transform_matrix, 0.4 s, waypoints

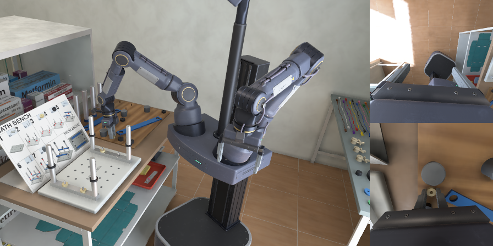R 305 -494 744, -8 9 -99, -76 -65 0, 24. L 299 347 1065, 0 0 -100, 43 -90 0, 110. Base. Camera 966 808 1618, -60 -65 -47, -76 64 8
right matrix: 0.647 -0.758 -0.080 0.305 -0.752 -0.652 0.093 -0.494 -0.123 0.000 -0.992 0.744; gripper: 0.024
left matrix: 0.904 0.428 0.001 0.299 0.428 -0.904 0.003 0.347 0.002 -0.003 -1.000 1.065; gripper: 0.110
base: 0.000 0.000 0.000

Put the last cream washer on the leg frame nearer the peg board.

right matrix: 0.647 -0.759 -0.074 0.307 -0.754 -0.651 0.088 -0.495 -0.115 -0.001 -0.993 0.754; gripper: 0.000
left matrix: 0.908 0.418 -0.002 0.299 0.418 -0.908 -0.001 0.347 -0.002 0.000 -1.000 1.065
